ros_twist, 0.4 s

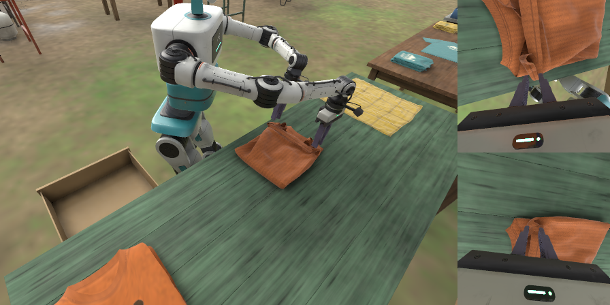R 610 -147 870, -6 -7 -100, -63 -77 9, 26. L 431 2 870, -17 -22 -96, -61 -75 28, 27. Base. Camera 328 -949 1544, -8 70 -71, 99 16 4

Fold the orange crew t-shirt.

right_twist: {linear: {x: -0.019, y: -0.024, z: 0.028}, angular: {x: 0.12, y: -0.11, z: 0.00}}
right_gripper: {position: 0.022}
left_twist: {linear: {x: -0.012, y: -0.034, z: 0.030}, angular: {x: 0.21, y: -0.17, z: 0.00}}
left_gripper: {position: 0.023}
cmd_vel: {linear: {x: 0.000, y: 0.000}, angular: {z: 0.000}}
